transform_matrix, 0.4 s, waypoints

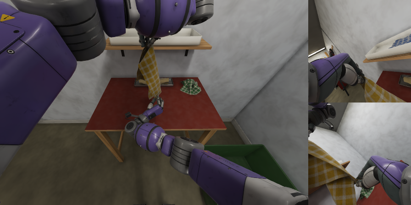R 544 -18 171, 98 -17 8, -18 -92 35, 0, tips 12 39 125, 18 51 125, 3 49 126, -13 47 122. L 582 28 448, 28 39 -88, -52 -71 -48, 0, tips 15 -40 125, 22 -52 126, 3 -48 126, -12 -47 122. Base. Head 0 46. Camera 103 0 582, 70 0 -72, 0 -100 0
right matrix: -0.014 -0.184 0.983 0.544 0.354 -0.920 -0.167 -0.018 0.935 0.345 0.078 0.171; gripper: 0.000; thumb: 0.012 0.039 0.125; index: 0.018 0.051 0.125; middle: 0.003 0.049 0.126; ring: -0.013 0.047 0.122
left matrix: 0.806 -0.519 0.284 0.582 -0.592 -0.707 0.388 0.028 0.000 -0.481 -0.877 0.448; gripper: 0.000; thumb: 0.015 -0.040 0.125; index: 0.022 -0.052 0.126; middle: 0.003 -0.048 0.126; ring: -0.012 -0.047 0.122
base: 0.000 0.000 0.000
head: -0.001 0.799

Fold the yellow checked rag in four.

right matrix: -0.014 -0.184 0.983 0.545 0.354 -0.920 -0.167 -0.018 0.935 0.345 0.078 0.171; thumb: 0.017 0.064 0.115; index: 0.020 0.034 0.119; middle: 0.004 0.043 0.123
left matrix: 0.806 -0.519 0.284 0.582 -0.591 -0.707 0.387 0.028 0.000 -0.480 -0.877 0.448; thumb: 0.018 -0.064 0.115; index: 0.020 -0.037 0.119; middle: 0.004 -0.041 0.122
